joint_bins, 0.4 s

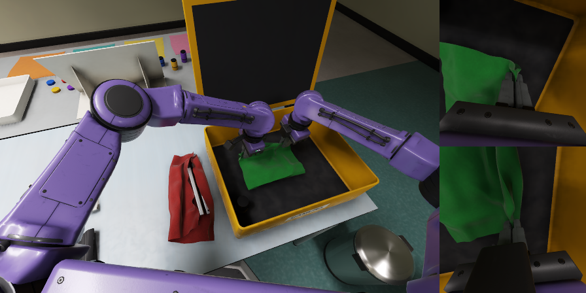R joints 83 40 85 83 -71 -88 -47, 586 -196 48, 10 5 -99, 89 44 11, 6. L joints 102 -3 58 72 -52 -75 26, 524 -51 48, 10 5 -99, 90 42 11, 6. Torso joints 676. Base. Head 6 54. Camera 123 7 641, 58 6 -81, 10 -100 0

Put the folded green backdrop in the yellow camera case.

125 116 127 110 126 135 119 16 121 126 125 115 126 131 118 16 128 128 128 128 128 128
